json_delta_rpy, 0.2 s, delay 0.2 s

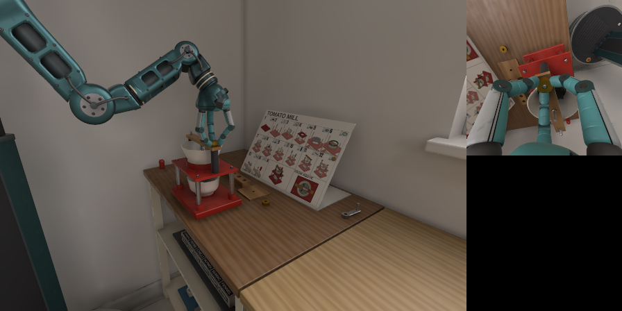R 448 288 233, -1 1 -100, -100 0 1, 19, tips 0 -18 150, 17 10 151, -14 8 151. Base. Camera 662 -374 420, -22 92 -32, 97 23 -1

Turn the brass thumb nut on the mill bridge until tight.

{"arm": {"position": {"x": 0.2, "y": -0.1, "z": 0.4}, "rotation": {"roll": -0.4, "pitch": -0.1, "yaw": -18.2}, "grip": 0.04, "thumb": {"thumb_x": 0.0, "thumb_y": -15.2, "thumb_z": 11.7}, "index": {"index_x": 16.6, "index_y": 10.3, "index_z": 20.2}, "middle": {"middle_x": -17.2, "middle_y": 9.3, "middle_z": 20.8}}}
